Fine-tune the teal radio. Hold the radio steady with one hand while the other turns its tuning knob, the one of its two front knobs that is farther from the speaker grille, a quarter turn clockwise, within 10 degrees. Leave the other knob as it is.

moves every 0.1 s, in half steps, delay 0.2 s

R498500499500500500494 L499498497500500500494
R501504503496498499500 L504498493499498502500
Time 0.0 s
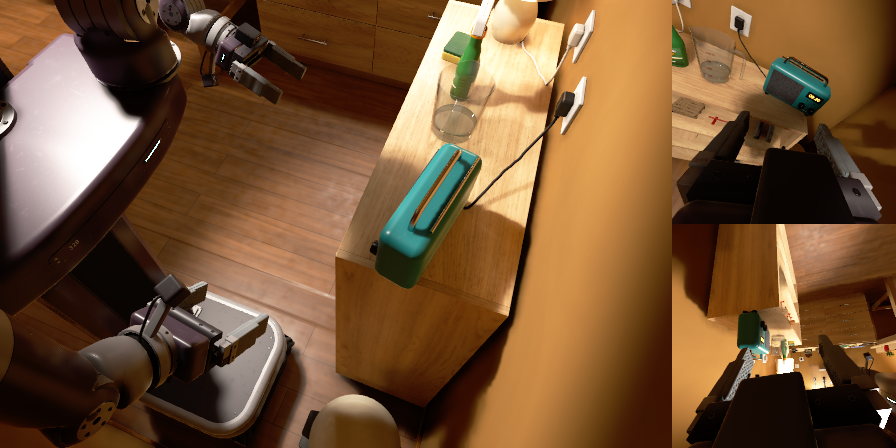C558 R463645302541565564412510547094e432540270 L477640409584537460467476409094e429551447

R503508510492494499493 L515500486496494507490
R507520522482488498500 L538498471491486514500
R513534536472480497494 L562496454486476523493
R518542546463474498500 L578496440481470530500
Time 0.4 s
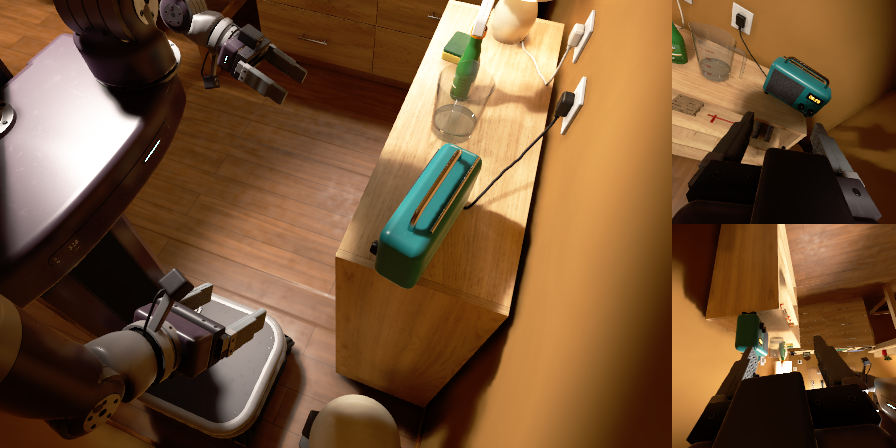C558 R464649306538570560410515540075e433540273 L482639405584541464475470408075e435550445

R523544550459472496500 L582498433480466533500
R525544551455470495494 L581496431480466533494
R524544553453470494500 L582494429480464533500
R526540553453468494494 L587490426480464533494
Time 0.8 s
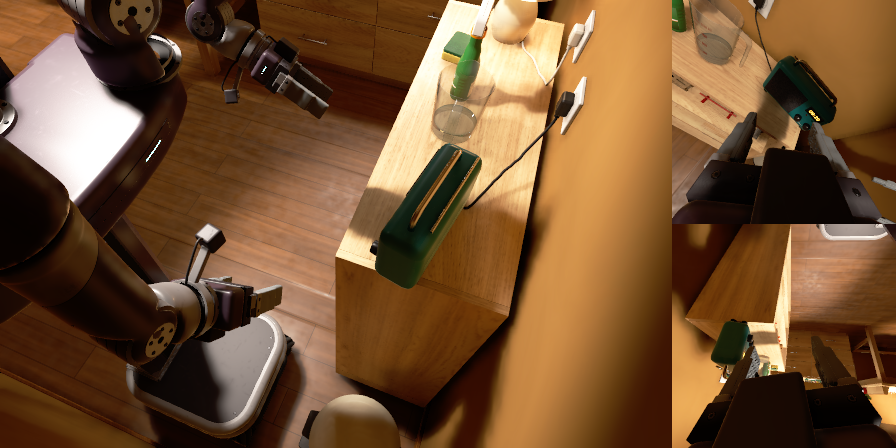C558 R469657315530584546405524518069e438541290 L498639393580554475502456410069e465542419

R529538557451466496500 L592490422478460535500
R535536559449466495493 L596492419477458536494
R541532559448466493500 L598498417474456540500
R544528555448466493494 L592502422474458540493
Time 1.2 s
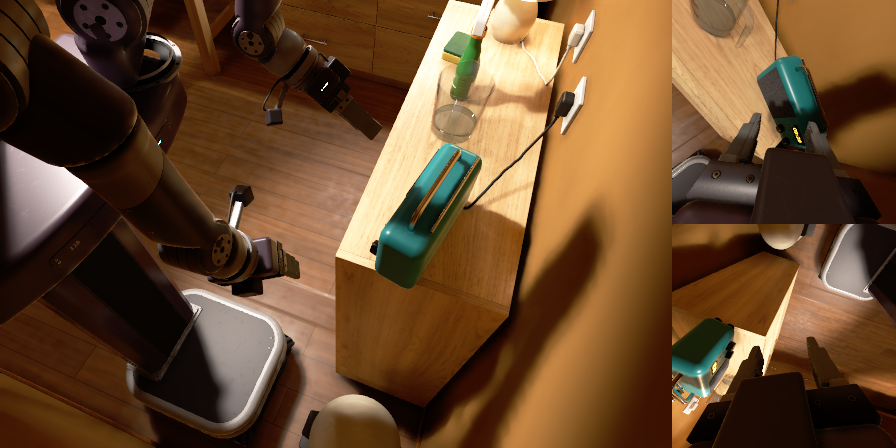C558 R476666326524595521405527486056e440546310 L518638377570570486537447424057e472529386

R547526554447464494500 L575506437478464535500
R550522551449464495494 L556508454482472528494
R551518547449464493500 L536508470487480519500
R552514545448464493493 L519504483492488510494
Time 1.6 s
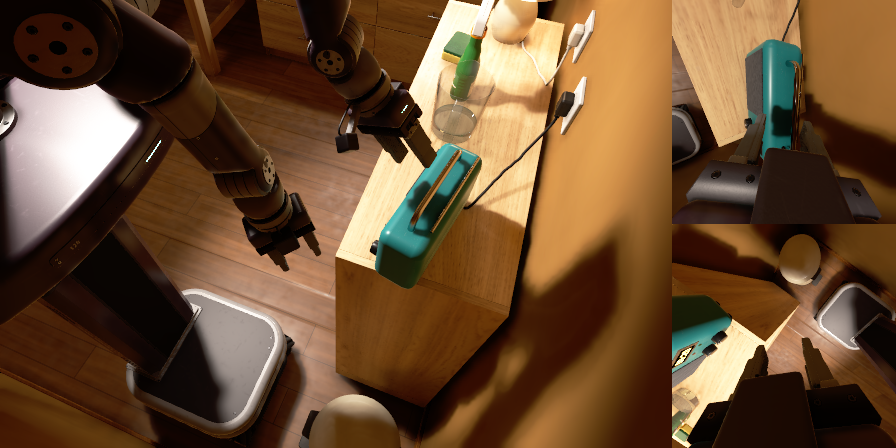C558 R486672337525596491413518453044e445554329 L534640363554584489568449447044e474529375

R555510542448464493500 L505500491
R557506538448464493500 L499498496499500502500
R558504535449466493500 L499498497500500500500
R557502530451466494500 L498498499
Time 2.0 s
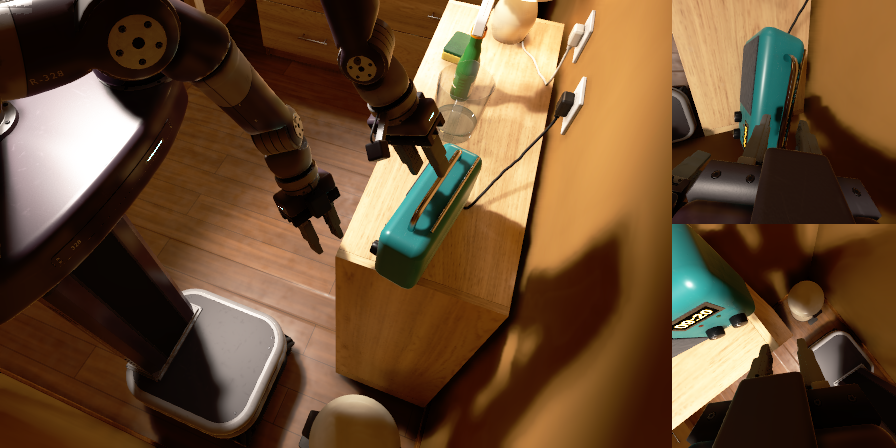C558 R498675346534587464429499429037e447567344 L537641361550586489574451453038e476530374

R552500522458470494500
R542498514467476493500
R526498509477482494500
R515496505485488495500
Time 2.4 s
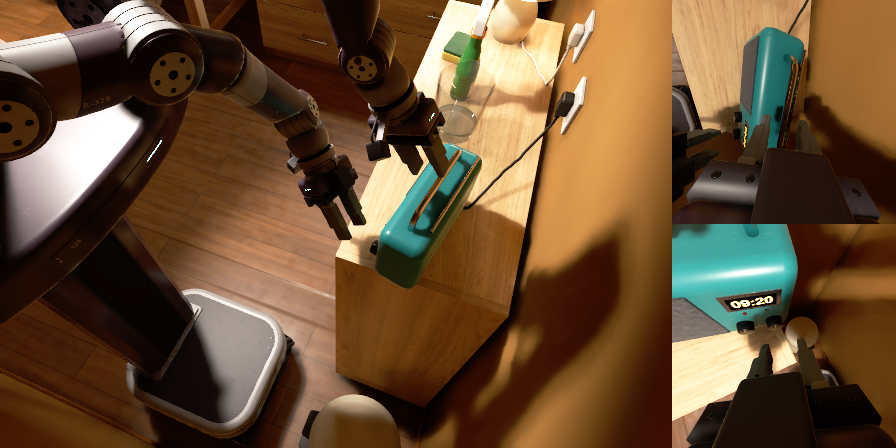C558 R508675351545573448444477420037e446583351 L537641361550586489574451453038e476530374

R506498500492494497500
hold
hold
hold
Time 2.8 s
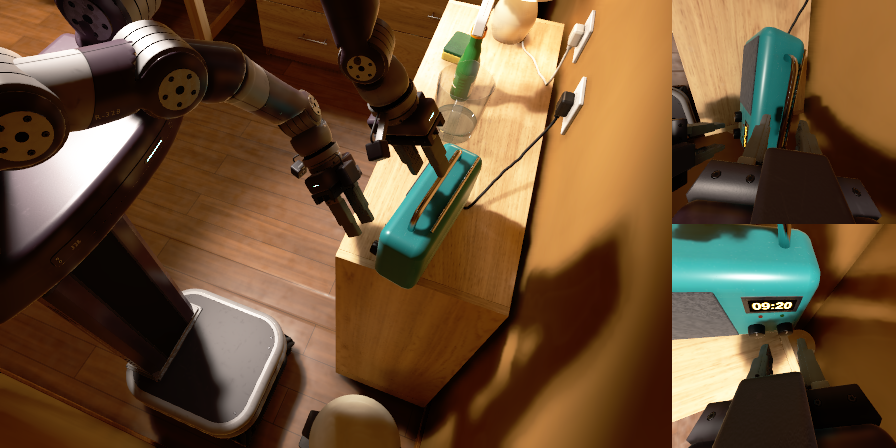C558 R510675352549568445448472419037e446587352 L537641361550586489573451453038e476530374

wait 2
R497496497 L497496497
L495496496
L495496496
R496498499
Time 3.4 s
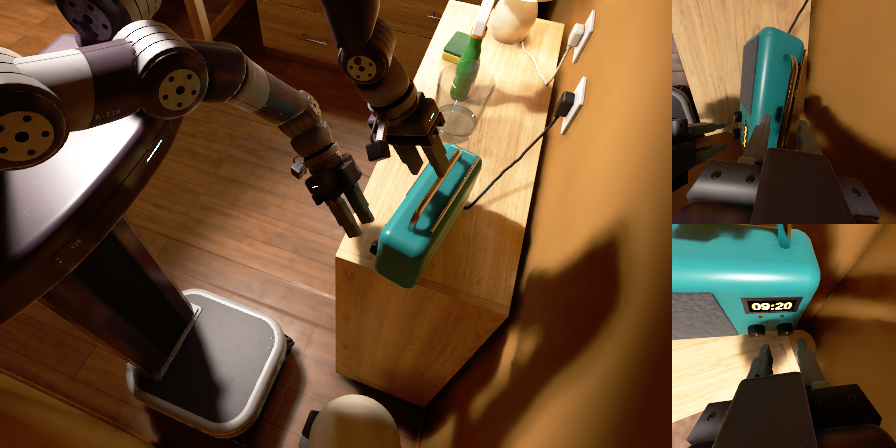C558 R511675352549568446448472419037e446586352 L537641361550586489573451453038e476530374

hold
hold
R500502494 L506510496
R505506487 L515522494
R508510482 L521528495
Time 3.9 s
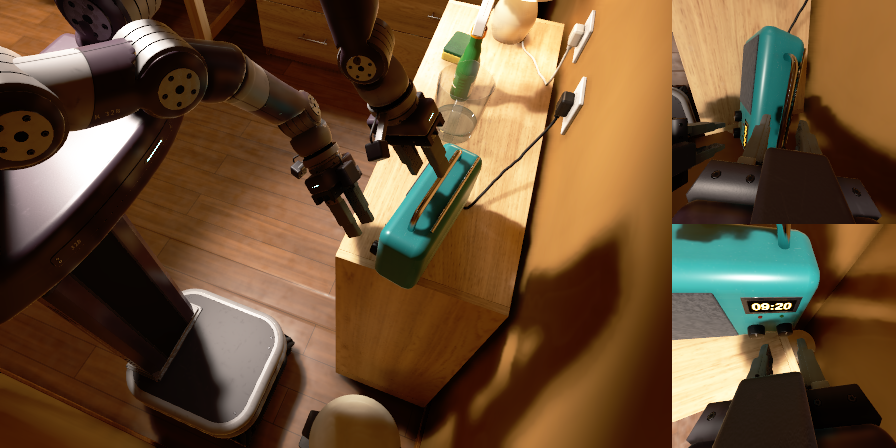C558 R511675352549568446448472419037e446586352 L537641360550586489573451453038e477531374

R510512482 L521530495
R510514484501498498500 L515528494
R510514484 L510522495
R507512486 L506512496
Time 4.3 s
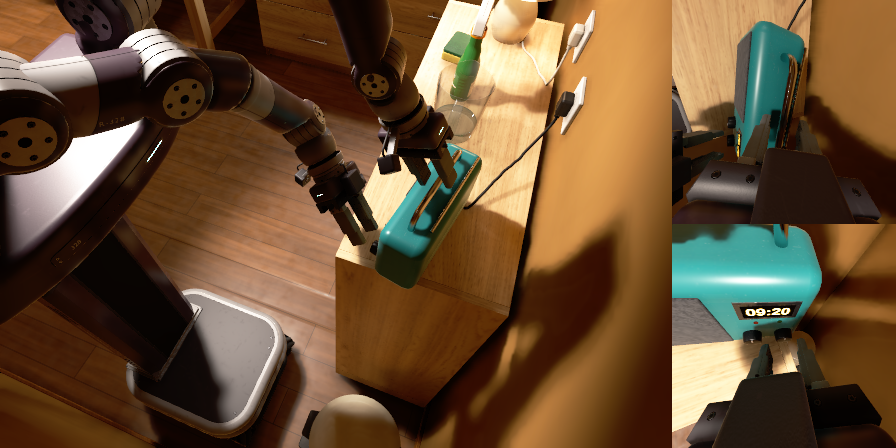C558 R513678349549568446449472419037e447589350 L542648359550586489574451453038e482537373

R506510487 L501506496500500500462
R506510489 L499502497
R506508489
R503504492
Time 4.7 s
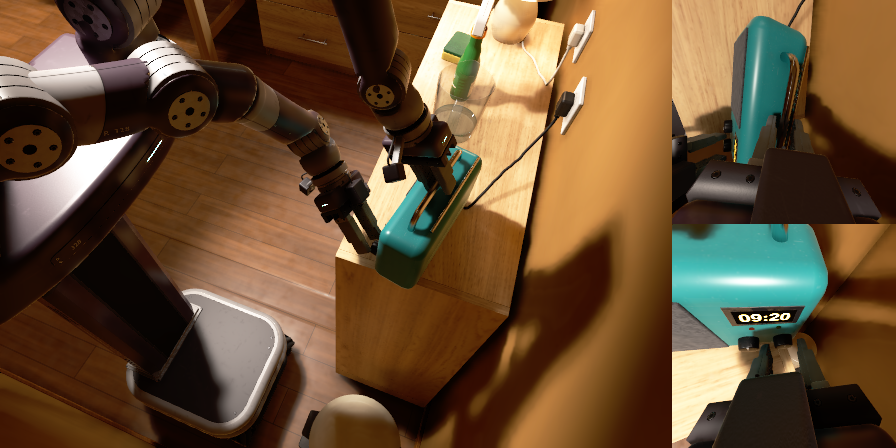C558 R515681346549568446449473419037e448592348 L543650359550586489574451453011e483539372

R500502494
R499502496
hold
hold
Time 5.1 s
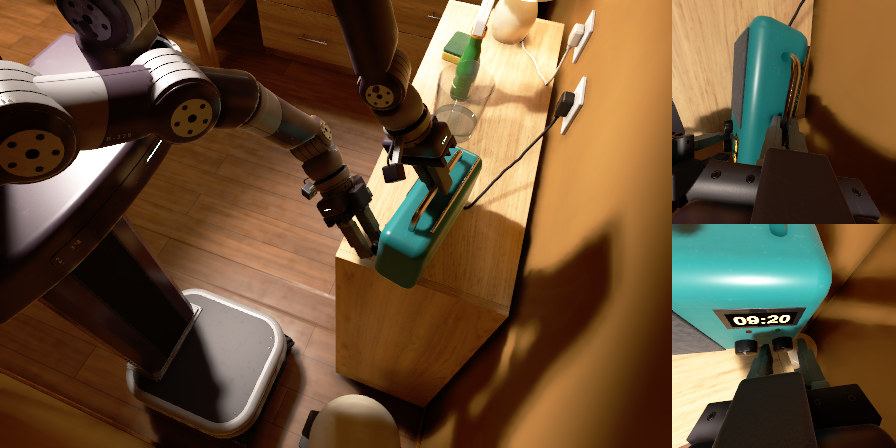C558 R516682345550568446449473419037e449593347 L543650359550586489574451453011e483539373

R498498499500500500463
hold
hold
hold
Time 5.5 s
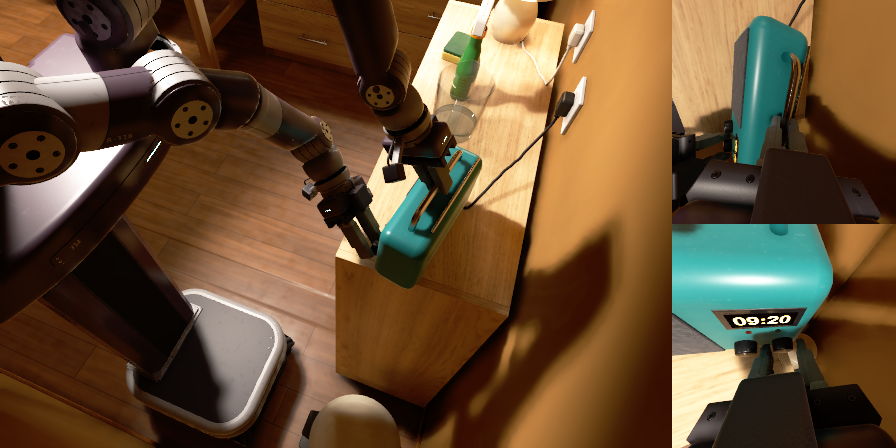C558 R516682345549568446449473419027e449593347 L543650359550586489574451453011e483539372

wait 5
R498498499506500496500e504488501
R498498499511500491500e508474503
R498498499522500486500
R500498500529500483500
R497496501534500480500
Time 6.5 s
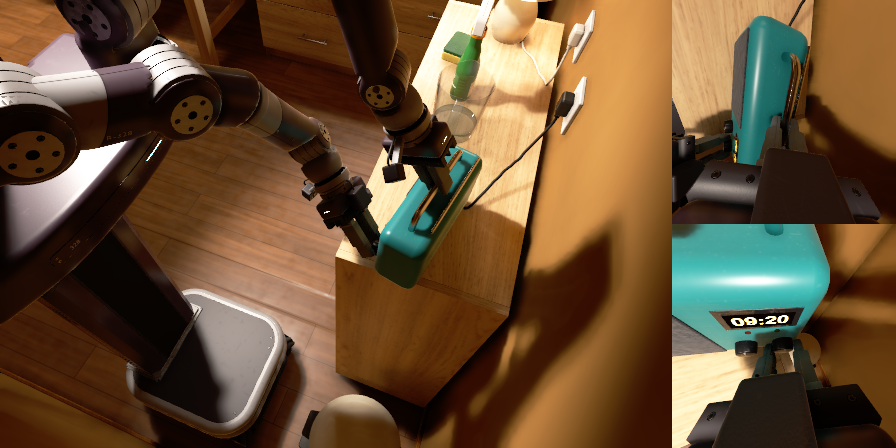C558 R516682345553569450448480417027e450589347 L543650359550586489574451453011e483539372

R497496501534502480500
R497496501534502480500
R498496499534502480500
R496496499534500480500
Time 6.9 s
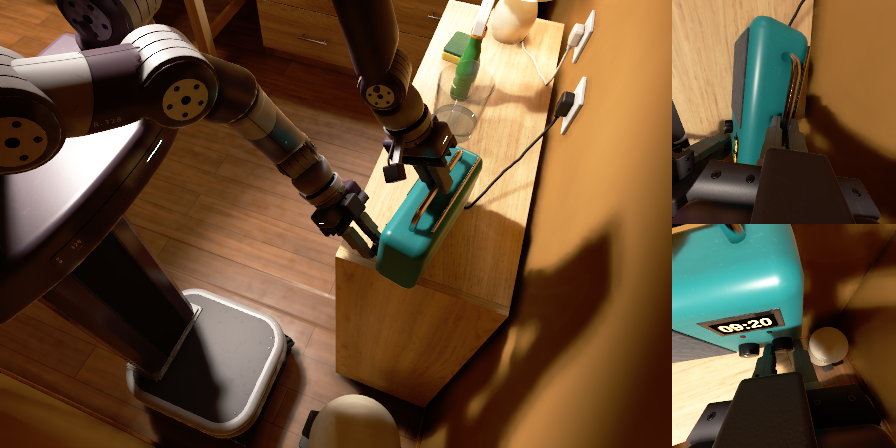C558 R517683346565570469447512416027e450582344 L543650359550586489574451453011e483539373

R496496499534500480500
R496496499532502479500e486510474 Le502500501
R496496499532502479500
R496496499535502478500
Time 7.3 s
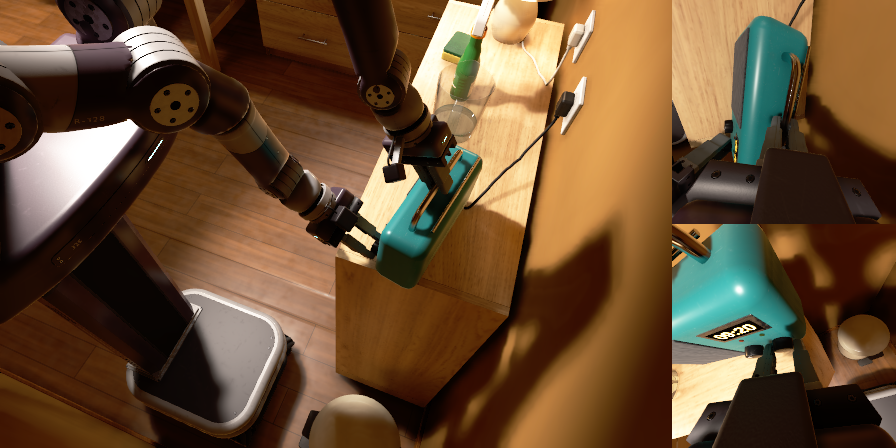C558 R517682346574566485451537421027e448582339 L543650359550586489574451453011e483539372

R497496497535502478500
R497496497532502479500
R497496497532502479500
R497496497533502478500
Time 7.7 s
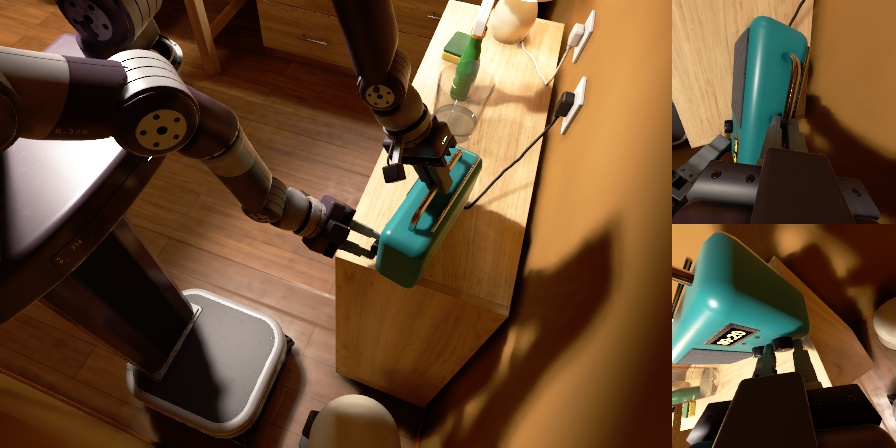C558 R517682347583555500458562434026e446586334 L543650359550586489574451453011e483539372

R497496497535502478500
R498496495535502478500
R498496495532502479500
R498496495532502479500
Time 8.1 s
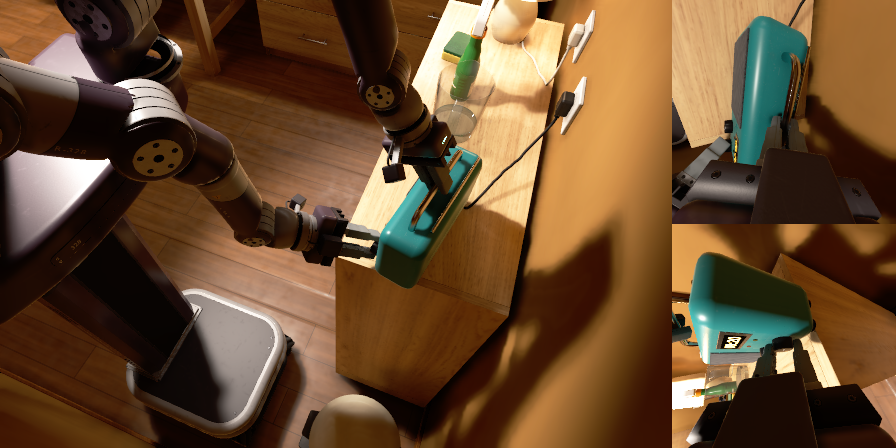C558 R517682348591541512470582452026e445594330 L543650359550586489574451453011e483539372

R498496495530502481500
R498496495524502485500
R498496495517502489500
hold
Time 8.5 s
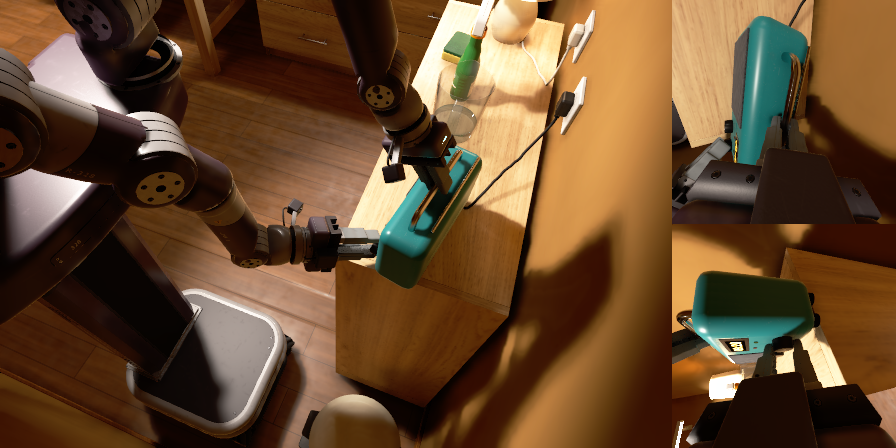C558 R517681348595524519482594472026e443602328 L543650359550586489574451453011e483539372

hold
hold
R496498494499502497514
hold
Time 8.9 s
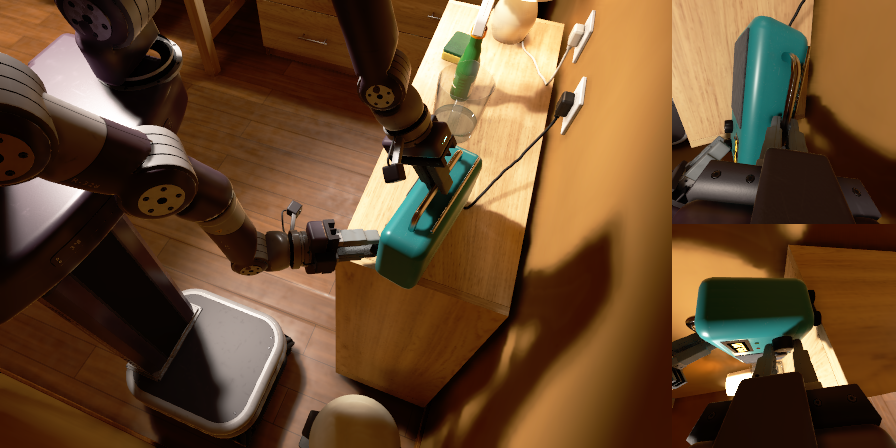C558 R517681348596520520485596477026e443604327 L543650359550586489574451453011e483539372

R498498495
hold
R492496497 L498498499500502500526
R481494493500500500500
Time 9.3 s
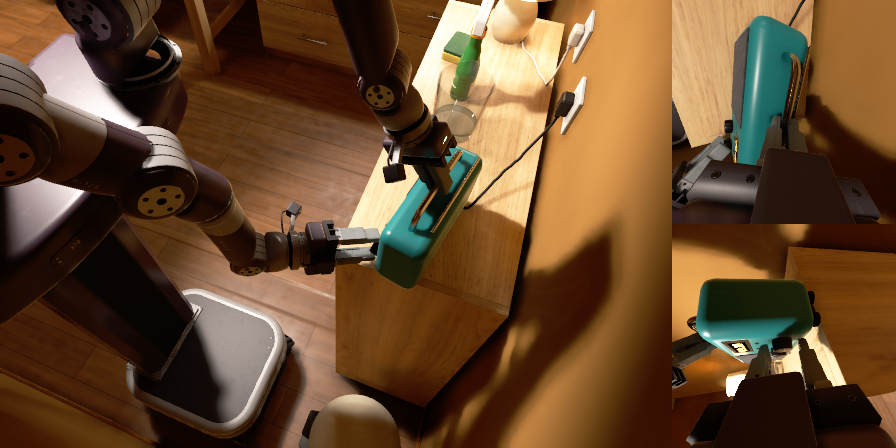C558 R517681347596519520486596477040e443604327 L543650359550586489574451453011e483539373

R463486491 L494492500
R441476486 L487482500
R426466483 L476462502
R422458482 L465440505
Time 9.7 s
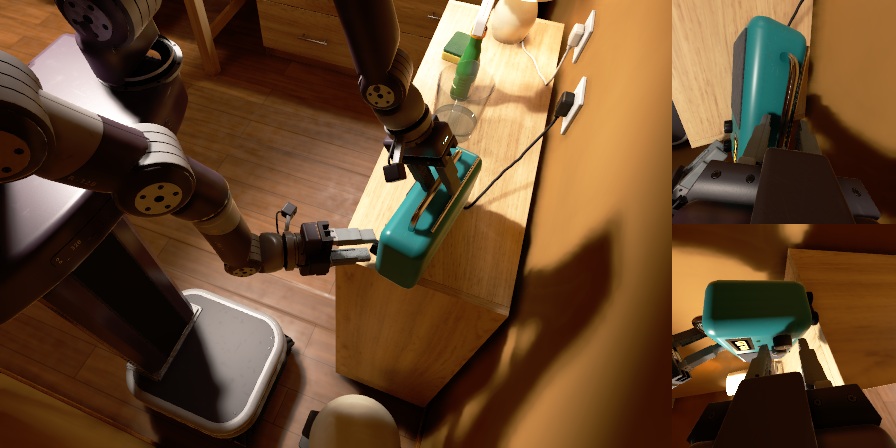C558 R512679346596520520485596477040e441600328 L543650359549586488573451453037e482538373

R433458485 L458422507
R453468490 L455416508
R475480493 L461426508
R491490497 L473446504
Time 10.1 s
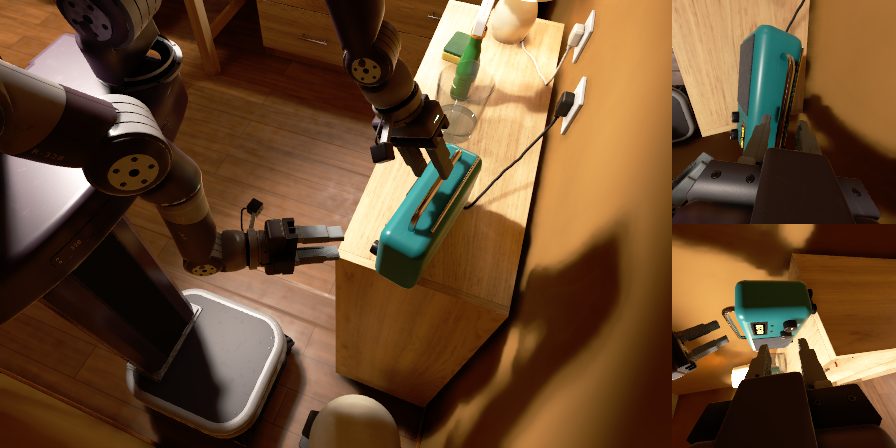C558 R498672343596520520485596477040e436591330 L536637361550586488573451453037e472526375

L487470502
L494488500
L496496499
hold
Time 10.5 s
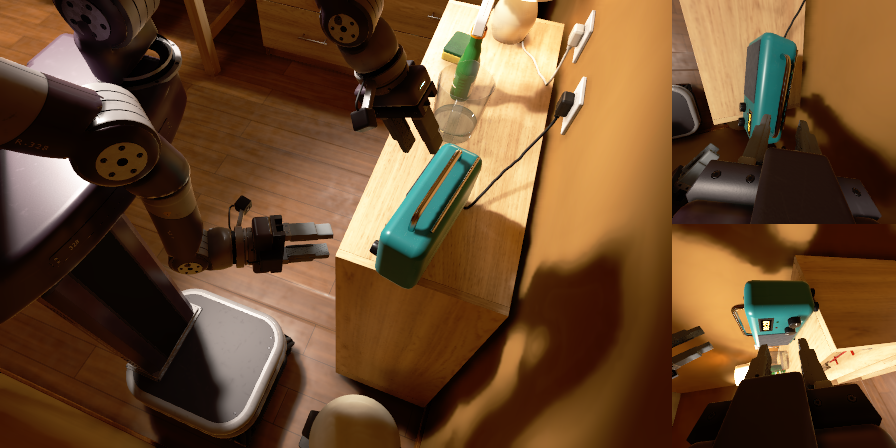C558 R496670343596519520485596477040e436591330 L532627362550586488573451453037e465520377

hold
hold
hold
hold
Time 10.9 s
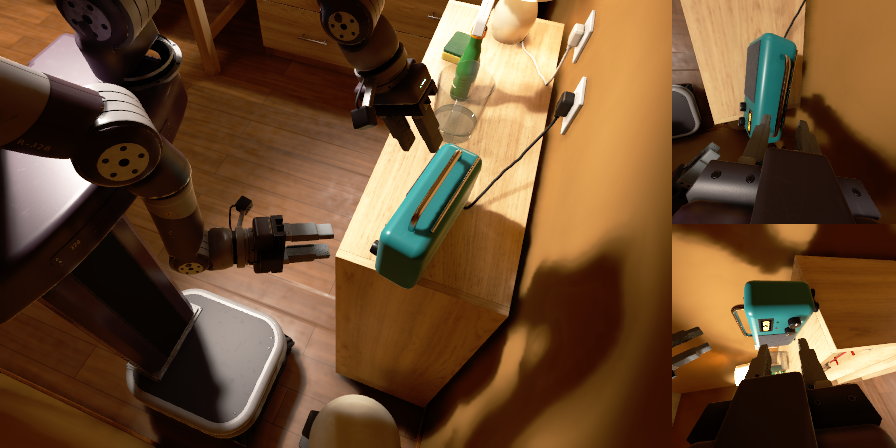C558 R496670343596519519485596477040e436591330 L532627362549586488573451453037e465520377

hold
hold
hold
hold
hold
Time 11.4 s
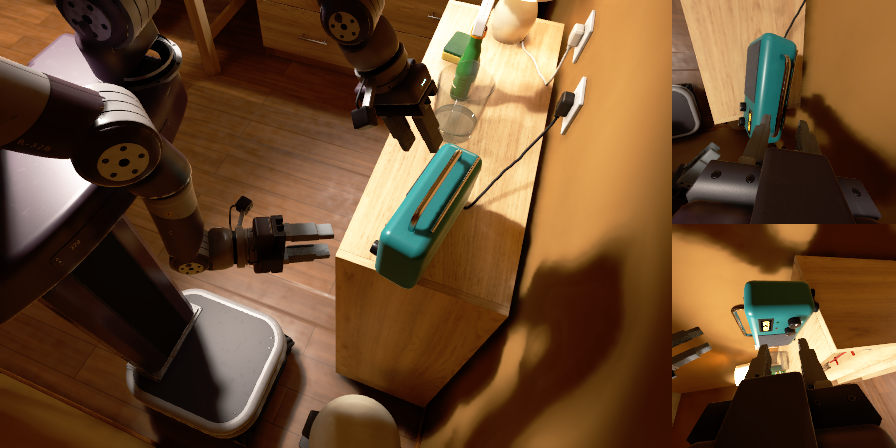C558 R496670343596519519485596477040e436591330 L532627362549586488573451453037e465520377

hold
hold
hold
hold
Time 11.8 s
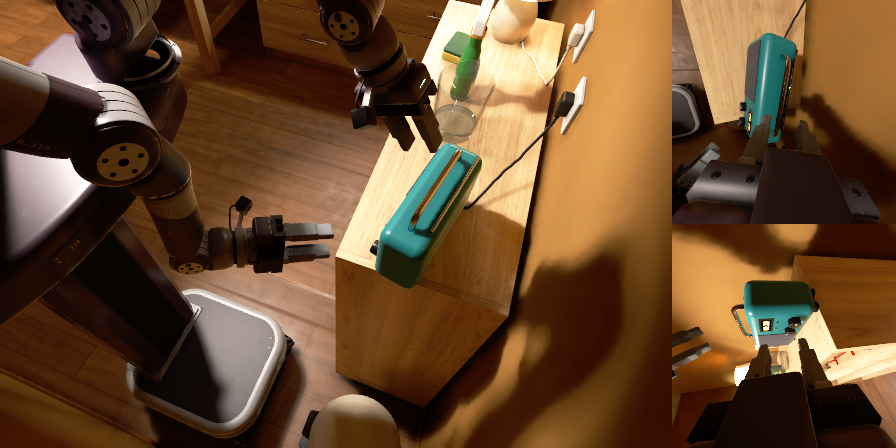C558 R496670343596519519485596477040e436591330 L532627362549586488573451453037e465520377

hold
hold
hold
hold
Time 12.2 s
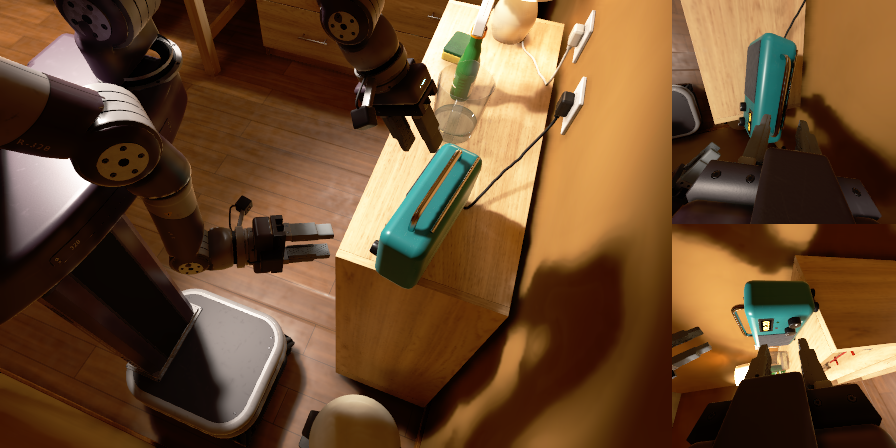C558 R496670343596519519485596477040e436591330 L532627362549586488573451453037e465520377

done
